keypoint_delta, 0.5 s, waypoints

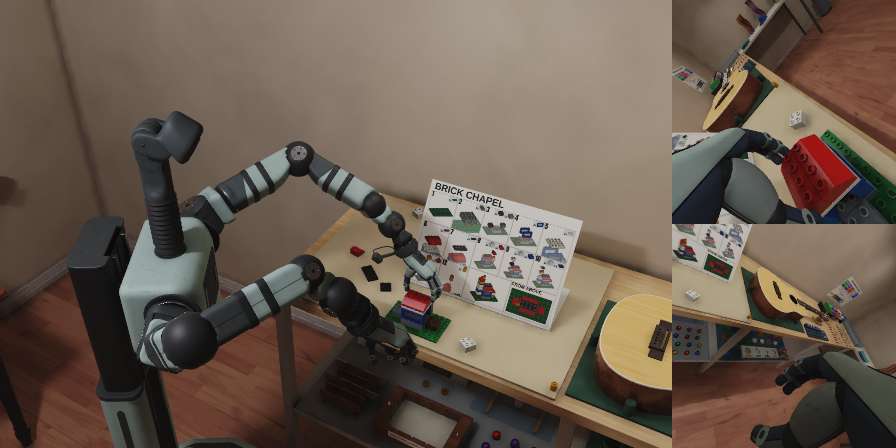R 81 1001 959, -1 100 -1, 100 1 9, 45, tips 12 10 104, 19 68 105, 5 68 105, -8 34 55. L 196 1233 1416, -1 100 -4, -86 1 51, 63, tips 12 -1 104, 20 -77 105, 5 -77 105, -8 -36 46. Base. Camera 1335, -1 58 81, 100 2 0

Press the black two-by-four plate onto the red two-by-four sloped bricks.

R500500499496501500505501503t500500500i500501500m500501500r500500499 L500456502485500508515500490t500508500i500491500m500491500r500502507 B500500500
